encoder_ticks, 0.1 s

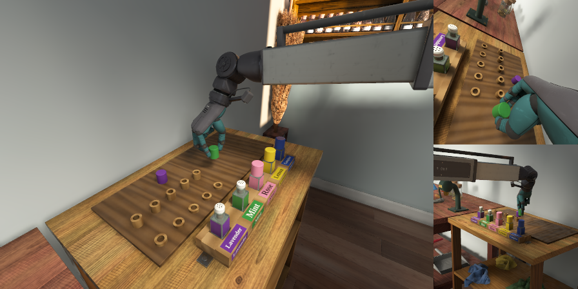R joints 5 84 231 24 -72 -67, 781 2 87, -10 -16 -98, 55 82 -19, 23, tips 15 25 122, 23 64 123, 6 62 123, -8 29 66, -16 31 57. Torso joints 684. Camera 498 428 367, 47 -75 -46, -85 -52 -2
2110,2999,231,2322,1230,1288,23,15,25,122,23,64,123,6,62,123,-8,29,66,-16,31,57,684

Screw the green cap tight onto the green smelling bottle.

2100,3008,233,2351,1121,1087,8,15,38,118,23,59,122,5,53,120,-8,29,63,-16,31,58,684
